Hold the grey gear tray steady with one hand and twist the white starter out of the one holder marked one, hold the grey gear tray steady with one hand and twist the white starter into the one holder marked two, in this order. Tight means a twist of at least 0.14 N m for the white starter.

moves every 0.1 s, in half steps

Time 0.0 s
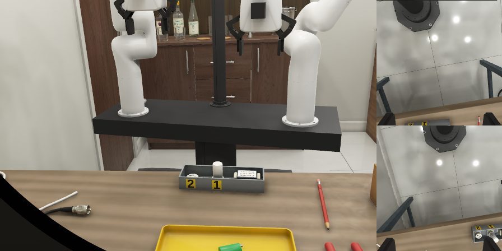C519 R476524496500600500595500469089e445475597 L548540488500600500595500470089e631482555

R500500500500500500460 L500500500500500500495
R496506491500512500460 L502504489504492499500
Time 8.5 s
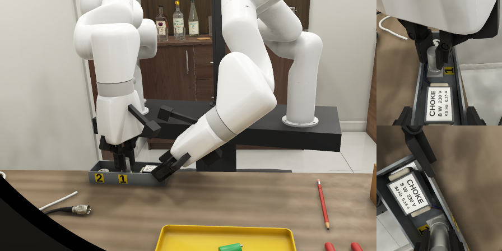C519 R463588439500600500441500419019e451517545 L484592437422562514517500598060e549508523

R502492500500506500500
R502484500
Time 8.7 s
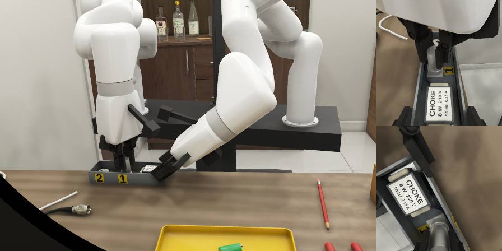C519 R463588440500600500439500421019e451517545 L484592437422562514518500598060e549508523

R502470500
R498460500
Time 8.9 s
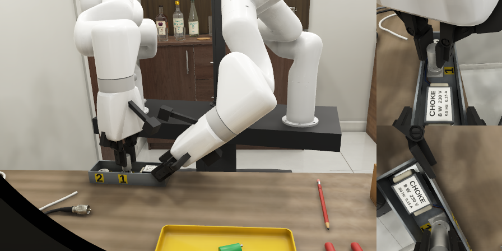C519 R464586440500600500439500421019e451517545 L484592437422562514518500598060e549508523

R494470499
R496486499
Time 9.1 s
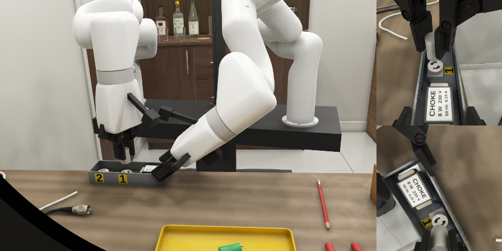C519 R463581439500600500439500421019e451516546 L484592437422562514518500598060e549508523

hold
hold
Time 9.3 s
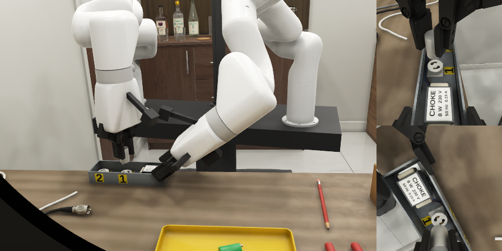C519 R463581440500600500439500421019e451517545 L484592437422561514518500598060e549508523

hold
R492500502500524500500
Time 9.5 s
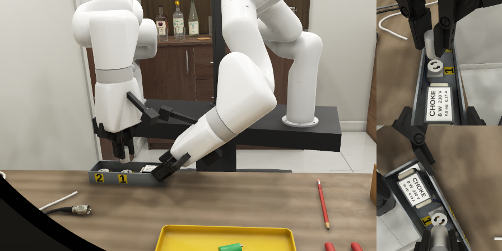C519 R463581439500600500439500421019e451517545 L484592437422561514518500598060e549508523

R482500503500552500500
R471498506500584500500
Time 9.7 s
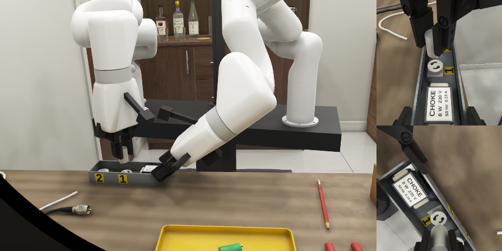C519 R462581440500600500428500431019e451516546 L484592437422561514518500598060e549508523

R467498507500602498500
R463500507500614500500
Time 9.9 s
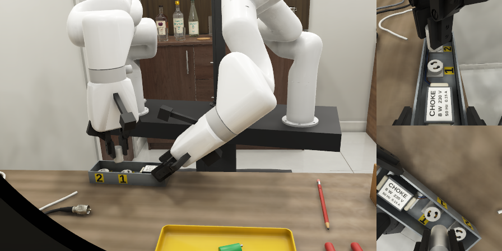C519 R459581440500600500409500458019e450514547 L484592437422561514518500598060e549508523

R461502508500616500500
R463504507500618500500
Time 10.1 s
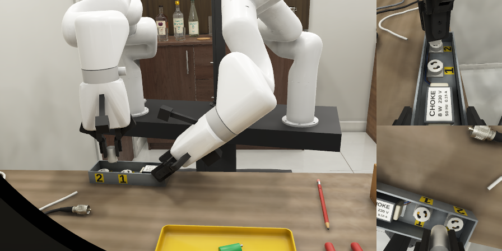C519 R455581441500600500400500496019e450513547 L484592437422561514518500598060e549508523

R465506507500614500500
R474512505500596500500
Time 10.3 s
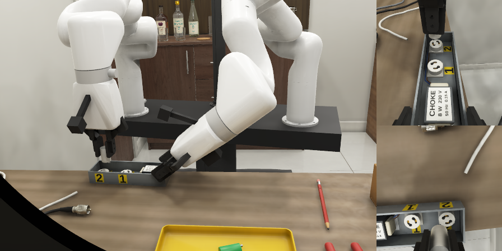C519 R451582442500600500406500535019e450511548 L484592437422561514518500598060e549508523

R484516503500570502500
R492518502500540502500
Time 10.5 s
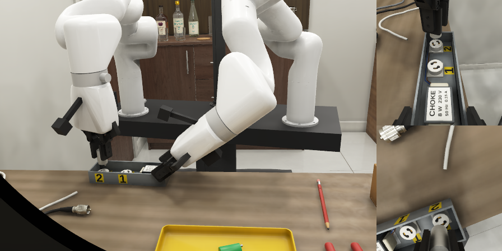C519 R450583442500600500418500557019e451511548 L484592437422561514518500598060e549508523

R498520500
R500516500500502500500
